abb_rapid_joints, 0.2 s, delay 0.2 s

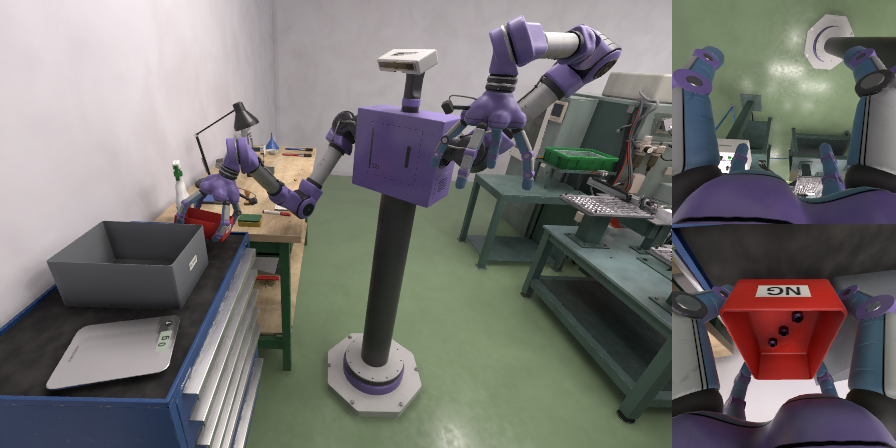R joints 31 9 107 57 -150 63, 655 -363 93, 40 -22 -89, 90 -7 43, 154, tips 0 -89 179, 84 3 179, 2 85 180, -86 -2 179. L joints 24 145 123 -64 105 -105, 329 363 386, 0 0 -100, 0 -100 0, 195, tips 0 110 179, 110 0 179, 0 -110 179, -110 0 179. Camera 1136 573 610, -70 -55 -46, -64 77 5
T_ROB_R: MoveAbsJ [30.8,9.1,107.3,57.5,-149.9,63.2], vmax, fine, tool0;
T_ROB_R: g_MoveTo 154.4;
T_ROB_R: Set_thumb [0.0,-89.0,179.0];
T_ROB_R: Set_index [83.7,2.7,179.3];
T_ROB_R: Set_middle [2.2,84.9,179.5];
T_ROB_R: Set_ring [-85.7,-2.4,179.4];
T_ROB_L: MoveAbsJ [24.2,145.1,122.9,-64.3,104.5,-104.8], vmax, fine, tool0;
T_ROB_L: g_MoveTo 195.4;
T_ROB_L: Set_thumb [0.0,109.8,178.8];
T_ROB_L: Set_index [109.9,0.0,178.8];
T_ROB_L: Set_middle [0.0,-109.9,178.8];
T_ROB_L: Set_ring [-109.9,0.0,178.8];

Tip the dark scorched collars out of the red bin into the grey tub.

T_ROB_R: MoveAbsJ [37.3,15.1,110.6,74.0,-151.9,79.2], vmax, fine, tool0;
T_ROB_R: g_MoveTo 139.7;
T_ROB_R: Set_thumb [0.0,-72.4,180.1];
T_ROB_R: Set_index [58.7,-6.3,178.3];
T_ROB_R: Set_middle [-2.8,61.9,179.5];
T_ROB_R: Set_ring [-61.7,3.6,179.4];
T_ROB_L: MoveAbsJ [24.2,145.2,122.9,-64.3,104.5,-104.8], vmax, fine, tool0;
